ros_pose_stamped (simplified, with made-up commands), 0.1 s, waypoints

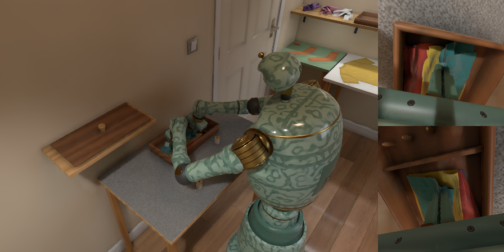R 582 -23 48, 28 0 -96, -96 -1 -28, 2. L 576 151 44, 26 0 -97, 97 0 26, 2. Base. Camera -253 897 1106, 53 -56 -63, -74 -67 -3
right_pose: {position: {x: 0.5822, y: -0.0233, z: 0.0475}, orientation: {x: -0.704, y: 0.696, z: -0.100, w: 0.099}}
right_gripper: {position: 0.0021}
left_pose: {position: {x: 0.5763, y: 0.1510, z: 0.0440}, orientation: {x: 0.702, y: 0.699, z: 0.094, w: 0.093}}
left_gripper: {position: 0.0021}
base: {forward: 0.0000, left: 0.0000, turn_left: 0.000}

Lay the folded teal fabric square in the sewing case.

right_pose: {position: {x: 0.5766, y: -0.0230, z: 0.0475}, orientation: {x: -0.704, y: 0.697, z: -0.096, w: 0.094}}
right_gripper: {position: 0.0121}
left_pose: {position: {x: 0.5678, y: 0.1515, z: 0.0440}, orientation: {x: 0.702, y: 0.699, z: 0.094, w: 0.098}}
left_gripper: {position: 0.0121}
base: {forward: 0.0000, left: 0.0002, turn_left: 0.000}
